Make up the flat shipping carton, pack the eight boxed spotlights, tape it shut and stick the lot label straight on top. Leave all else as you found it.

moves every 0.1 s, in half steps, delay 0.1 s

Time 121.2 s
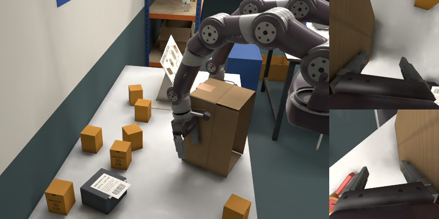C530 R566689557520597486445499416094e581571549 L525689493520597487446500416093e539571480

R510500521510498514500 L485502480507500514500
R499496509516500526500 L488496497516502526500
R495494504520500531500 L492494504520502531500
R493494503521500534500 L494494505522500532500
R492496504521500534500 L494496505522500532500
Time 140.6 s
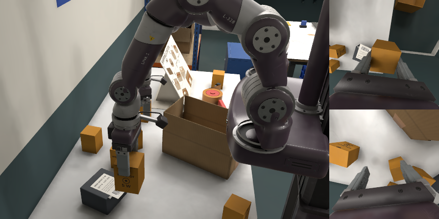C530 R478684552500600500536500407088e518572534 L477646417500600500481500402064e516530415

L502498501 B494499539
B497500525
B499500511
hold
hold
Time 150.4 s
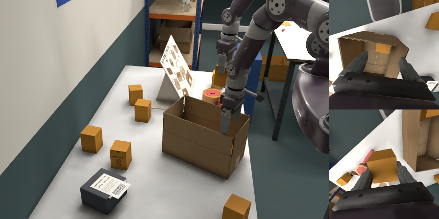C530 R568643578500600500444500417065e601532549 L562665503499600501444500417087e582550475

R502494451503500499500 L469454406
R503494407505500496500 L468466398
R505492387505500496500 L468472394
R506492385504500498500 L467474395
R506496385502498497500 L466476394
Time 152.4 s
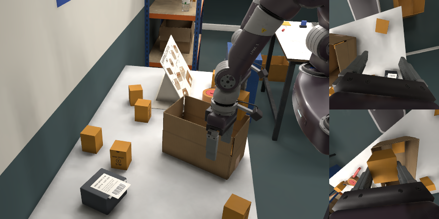C530 R570649517507599510444512418065e595530513 L539646439500600501444500417087e576530432

R503586499
R504582498500502500500
R508580503
R512578508499500502500
R508580506
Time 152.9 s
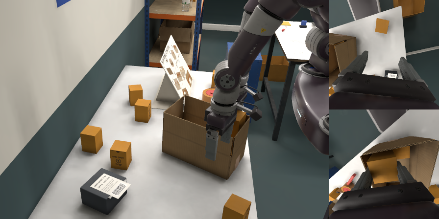C530 R570671518508599511444513418065e584545513 L539646439500600501444500417087e576530432

R502580497498500503500
R498564474489500509500
R498548457481500514500
R498524467485500511500
R502510489
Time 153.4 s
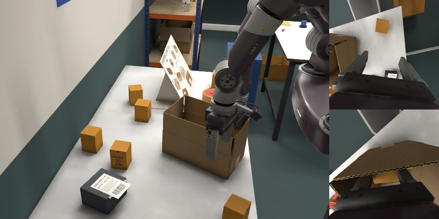C530 R569689513500600501443501418065e579563512 L539646439500600501444500417087e576530432

R509504508497500501500
R515506520
R513524516
R505540506
R502534501
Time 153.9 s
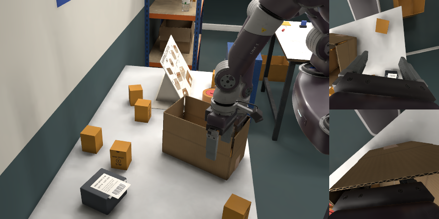C530 R571694515500600500443500418065e580566515 L539646439500600501444500417087e576530432

R501522498502500501510
R503508499502500501507
R503500499
hold
hold
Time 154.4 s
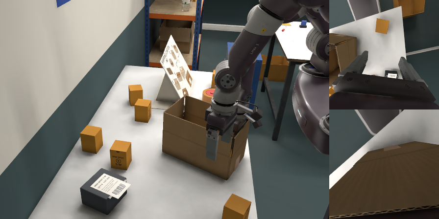C530 R571698515500600501443501418072e581572515 L539646439500600501444500417087e576530432

hold
R503492499
R503456499
R502416501
R502400501
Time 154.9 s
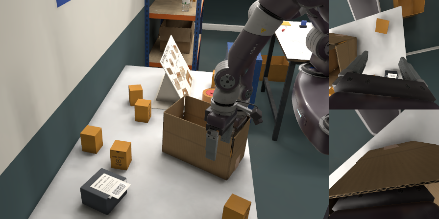C530 R571689515500600501443500418072e581563515 L539646439500600500444500417087e576530432

R502400501498500499516
R501408503
R501414506499502497500
R502436516501504498500 L495504489500496500500
R500464529501508498500 L488512475500490500500
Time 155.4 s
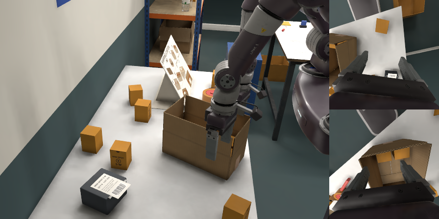C530 R571666516500600500443500418088e580542516 L539646438500600500444500417087e576530432

R494480537500510500500 L484518467500486500500
R492484540500510500500 L480520465499486502500
R492484540501510498500 L480520465499486502500
R487484561501514498500 L473528448499480502500
R479486587498520499500e515498566 L460538427500472500500e456540458
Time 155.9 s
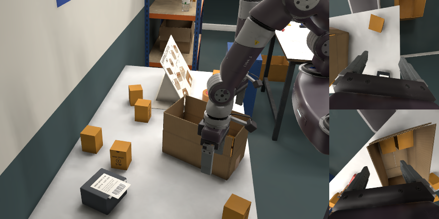C530 R569661527499600501435500424088e579535523 L533652429500600501456501410087e570534428

R471494603498522499500e521508572 L453548417500468500500
R469502605498524499500 L453550412497468501500
R471510606500524500500 L452544414496468502500
R472520605502524501500 L455548414499466502500
R472530602502524501500 L453548412499466502500
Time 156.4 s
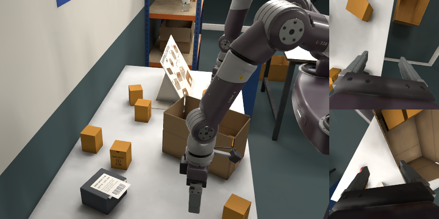C530 R561662554500600499421500439088e582538542 L520665406501600501484501401087e558547414

R471538596503524499500 L453548412499466502500
R470548593503524499500 L450548413499466502500
R469556588503524502500 L450548413496466502500
R468566580503524502500 L452548414496468502500
R470572569502522501500 L454548415499468502500
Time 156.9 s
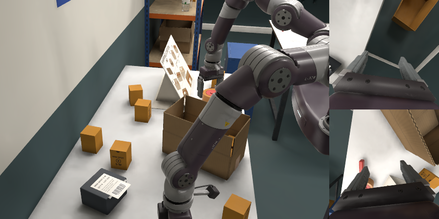C530 R553675579500600499409500458088e579554559 L507678382501600501516501401087e550567400

R481552545502514501500 L467532441499478502500
R493520517503506502500 L488512475
L501498496
hold
R502498501
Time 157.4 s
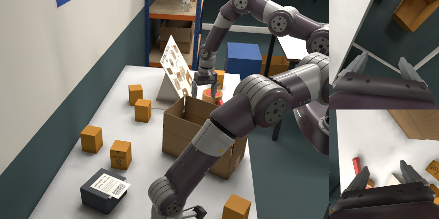C530 R549684587500600500406500467088e577567564 L501684372500600500528500404087e548580393

R501500503500500500500
L499498502
L499498504
L501498503
R503498499
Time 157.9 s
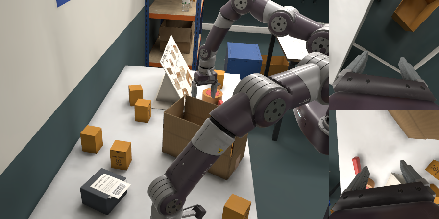C530 R549684587500600500406500467088e577567564 L501684373500600500528500404087e548580393

hold
hold
B501499498
B507496492
B516491482
R498502503 B526485471
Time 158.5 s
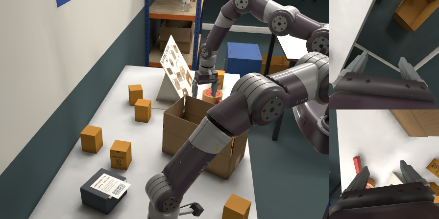C530 R550683589500600501405500468088e577567566 L498684376500600501526501404087e546580395

B535480460
B542475452
B548471445
B553468439
B555466436
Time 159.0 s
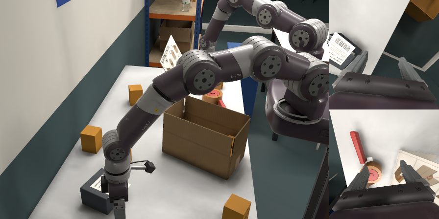C530 R555684627500600500401500488088e578567599 L462684428500600500507500400087e513580438

B556465435
B555465436
B554466437
B550469442
B544473448
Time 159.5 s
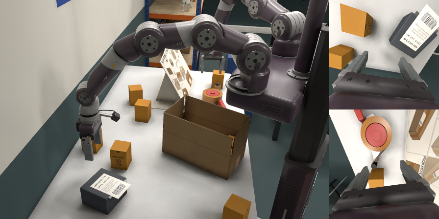C530 R570684665500600500400500509088e585567629 L436684491500600500485500401087e490580484

B538478456
B530483466
B521488476
B511494488
hold
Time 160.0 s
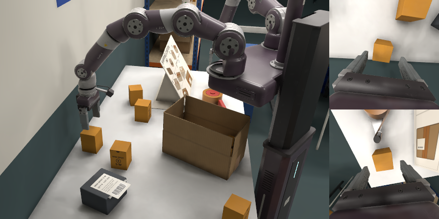C530 R583684687500600500403500522088e595567651 L428684532500600500472500404087e479579522

hold
hold
hold
hold
hold
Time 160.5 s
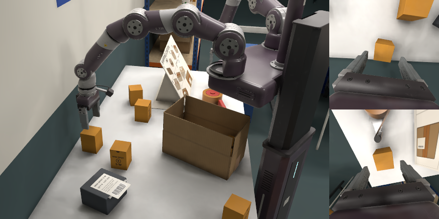C530 R583684686500600500403500523088e595567652 L427684532500600500472500404087e478580524

hold
hold
R504534501 L497534498
R507570505 L490568500
R505580503 L493578503
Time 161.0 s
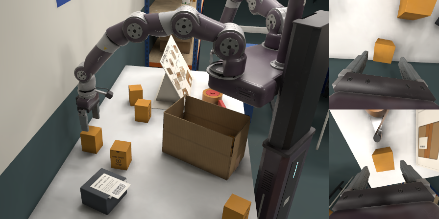C530 R584689687500600500403500523088e595570653 L427689532500600500472500404087e478583524

R503568499500500500489 L499566502501498503489
R504540498 L504540498
hold
hold
R501498498502500501481 L501498498500500500481
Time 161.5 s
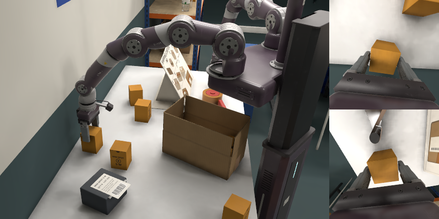C530 R584701687500600500403500523077e594583656 L426700532500600500473500404076e477597524

hold
L502500501
hold
R501500498500500500492 L502500501500502500492
hold
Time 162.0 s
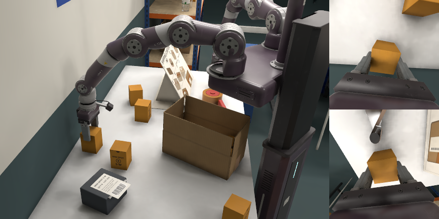C530 R584701687500600500403500522065e594582655 L426700532500600500473500404064e477597524

R499492497500496500500 L506494502
R493452486500476500500 L525460510500502500500
R486408471502456501500 L549422521500506500500
R482394452499448502500 L571408527501508498500
R477398438497448501500 L586418534501508498500
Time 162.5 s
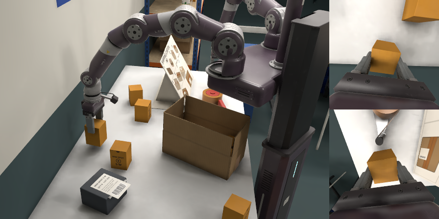C530 R581688683500600501400500500065e593572653 L433690536499600500469500405064e479585526

R471406429498446499500 L591432538499508497500
R466414421498446499500 L593440541499508497500
R467420417498446499500 L594446543499508497500
R469422414498446499500 L597448542499510497500
R470424409498446499500 L600448542501510498500
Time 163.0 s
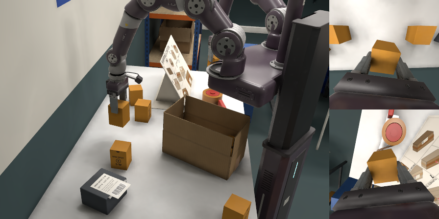C530 R572663660500600501415501447065e587542635 L460673548499600500461499408064e494555536

R471426408497446501500 L600450542501508498500
R473426409499446502500 L602452543499508497500
R475430415499450502500 L600454542499508497500
R486456447498468499500 L600454542501508498500
R495484479 L602452543501508498500
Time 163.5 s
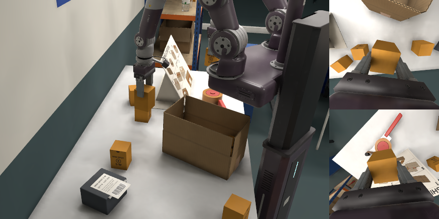C530 R565646639500600501444501417065e587528617 L484662559499600500455500411064e508543542

L602452543499508497500
L600452542499510497500
L599450539501510498500
L592452531501508498500
L558470518
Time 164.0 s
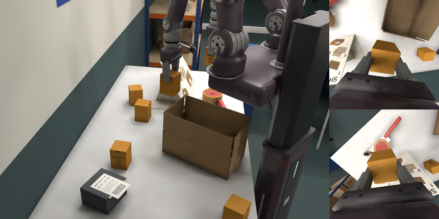C530 R565646639500600500446500416065e586527615 L511649570499600500448499415064e528530545

L521488505
hold
L497498501500500500500
R501496498
L504496498
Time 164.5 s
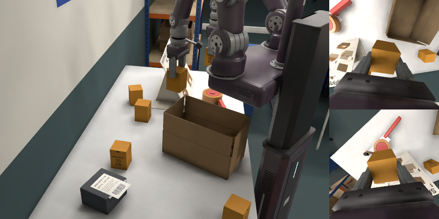C530 R565646639500600500446500416065e586527616 L515647572500600500447500415064e533528544

hold
hold
hold
L502498497
hold
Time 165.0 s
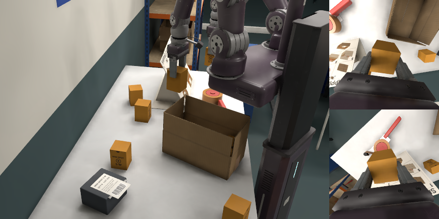C530 R565646639500600500446500416065e586527615 L516647572500600500447500415064e534528544

hold
hold
B497501500
B489503499
B478507498
B466511498
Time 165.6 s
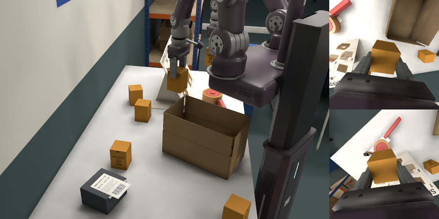C530 R566646638500600500446500416065e588527614 L516647571500600500447500415064e535528542

B456514498
B448517497
B443519496
B441519496
B439519497
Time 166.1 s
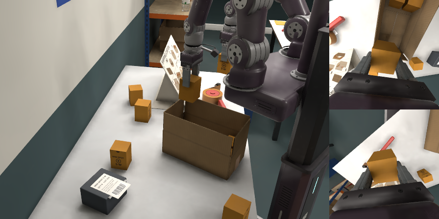C530 R579645614500600500445500417065e600526591 L529646547500600500446500416064e547528520

B442518497
B447517497
B454515497
B463512498
B474508498
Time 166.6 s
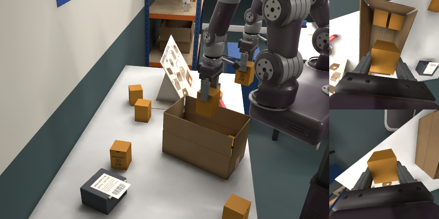C530 R595645586500600500444500417065e615527563 L544646520500600500445500416064e561528493

B486504499
hold
hold
L498498503
hold
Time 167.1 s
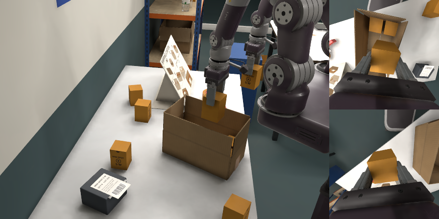C530 R598646581500600500444500417065e619527556 L547647515500600500445500417064e564528486

hold
hold
hold
hold
L498542503500502500500
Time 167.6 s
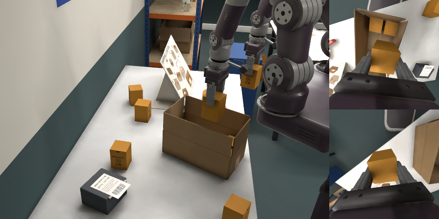C530 R598646580500600500444500417065e619527556 L547646514500600500445500417064e564528486

L498584503500506500500
L500602500
L501600498
L502598497
L505598493
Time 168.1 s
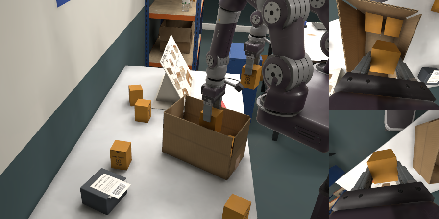C530 R598646580500600500444500417065e619527556 L546667515500600500443500418064e556543499

Re498500499 L508586491e488582525
Re498500499 L513574487e499574512
Re498500499 L512568489e503570502
Re498500499 L509562494e504566498
Re500498500 L505544496e504548498
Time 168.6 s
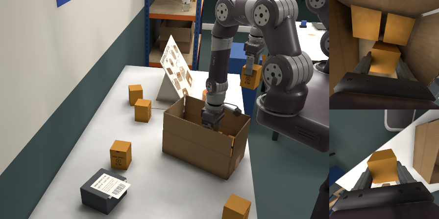C530 R598646580500600500444500417065e619527556 L548691514500600500443500418064e553565506

L502524497500500500510e500524500
L501508496500500500507e499510502
Le500502500
L501498498
hold
